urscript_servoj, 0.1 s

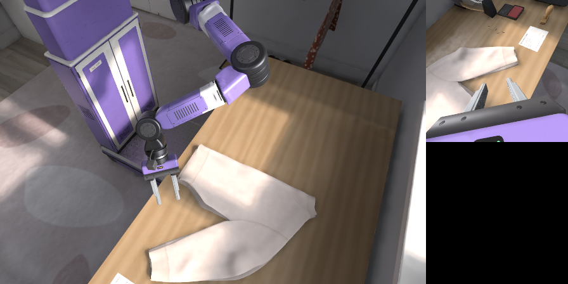R joints 27 92 110 107 -53 -73 80, 532 -554 160, 36 -37 -86, -71 -70 0, 51. Torso joints 439. Camera 842 -808 1016, -28 50 -82, 88 48 0
servoj([0.4701, 1.5991, 1.9219, 1.8743, -0.9172, -1.2696, 1.3969])
rq_move(137)
set_torso([0.439])

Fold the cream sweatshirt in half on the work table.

servoj([0.4284, 1.5820, 1.9475, 2.0013, -0.9024, -1.3098, 1.3267])
rq_move(140)
set_torso([0.437])
